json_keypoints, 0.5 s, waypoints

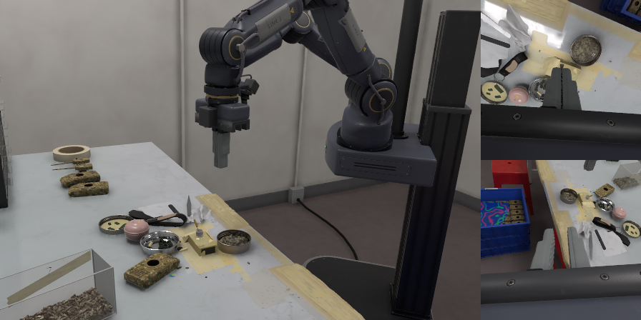R 401 357 210, -38 81 -45, 81 52 26, 16. L 336 640 165, 0 0 -100, -87 49 0, 0. Camera 72 1397 426, 27 -91 -31, -96 -29 3
{"right": {"points": [446.2, 259.6, 264.1, 386.3, 347.3, 205.4, 415.5, 366.0, 214.6]}, "left": {"points": [335.8, 639.9, 284.6, 326.9, 645.0, 164.6, 344.3, 635.1, 164.6]}}

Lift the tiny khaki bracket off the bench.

{"right": {"points": [411.6, 357.2, 193.1, 373.1, 471.9, 184.6, 408.3, 478.3, 186.4]}, "left": {"points": [379.6, 569.9, 319.1, 369.4, 568.8, 199.2, 389.4, 570.6, 199.1]}}
